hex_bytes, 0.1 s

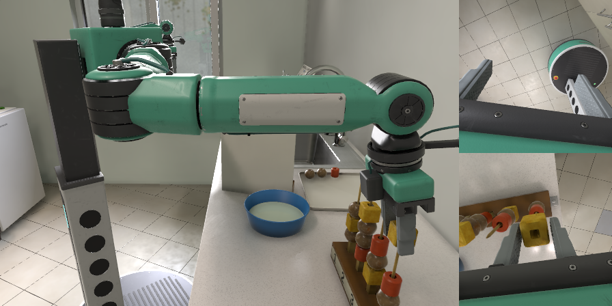R 252 294 405, 20 98 -2, -4 -1 -100, 38. L -314 191 1702, 0 100 0, 55 0 -84, 110. Base. Camera 1409, 0 36 93, 100 1 0

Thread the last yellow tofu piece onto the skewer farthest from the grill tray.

81880A7C680E890804A818008047FE800800800000800800800
